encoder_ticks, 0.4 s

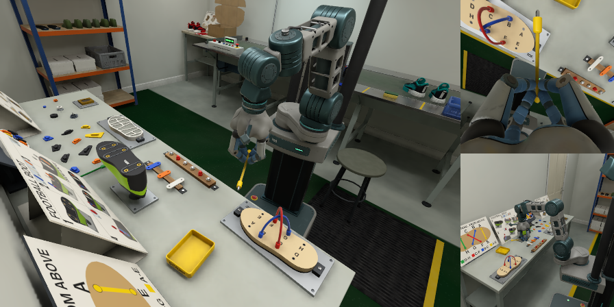R joints -48 57 12 98 15 75 91, 515 32 213, -13 -5 -99, -41 -91 10, 13, tips 0 -16 156, 15 0 156, 0 16 156, -17 0 157. Torso joints 584. Base. Camera 1034 288 609, -70 -43 -57, -56 82 7
1502,2698,2190,3168,2220,2900,3082,13,0,-16,156,15,0,156,0,16,156,-17,0,157,584,0,0,2048

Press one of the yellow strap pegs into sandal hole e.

1502,2698,2190,3168,2219,2900,3082,9,0,-15,156,12,0,155,0,13,155,-13,0,155,584,0,0,2048
